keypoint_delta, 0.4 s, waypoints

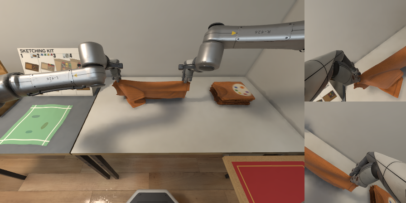R 177 370 514, 0 99 14, 2 -14 99, 0, tips 17 43 135, 26 55 136, 7 55 135, -11 51 131. L -184 367 523, 0 99 15, -2 15 -99, 0, tips 17 -40 135, 25 -52 135, 6 -54 136, -11 -52 132. Base. Head 0 46. Camera 558, 0 72 69, 100 0 0

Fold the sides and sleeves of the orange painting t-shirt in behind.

R500500500t501516494i497491497m499496498r500500500 L500500500t502480493i497509497m500505497r500500500 B500500500
